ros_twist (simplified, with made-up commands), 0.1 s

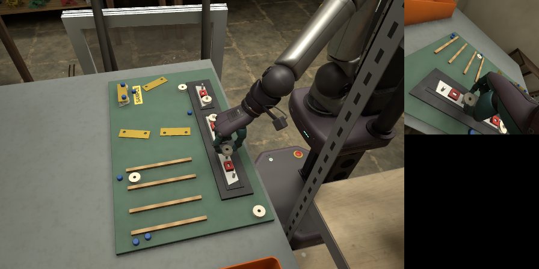R 459 163 72, 0 0 -100, 100 0 0, 15, tips 15 27 124, 15 69 125, 7 45 62, -10 43 56, -22 42 50. Base. Camera 655 669 737, -15 -65 -75, -97 23 1

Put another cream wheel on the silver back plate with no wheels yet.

twist: {linear: {x: -0.004, y: 0.001, z: -0.013}, angular: {x: 0.00, y: 0.00, z: 0.00}}
gripper: {position: 0.000}
thumb: {thumb_x: 0.000, thumb_y: 0.000, thumb_z: 0.000}
index: {index_x: 0.000, index_y: 0.000, index_z: 0.000}
middle: {middle_x: 0.000, middle_y: 0.000, middle_z: 0.000}
ring: {ring_x: 0.000, ring_y: 0.000, ring_z: 0.000}
little: {little_x: 0.000, little_y: 0.000, little_z: 0.000}
cmd_vel: {linear: {x: 0.000, y: 0.000}, angular: {z: 0.00}}
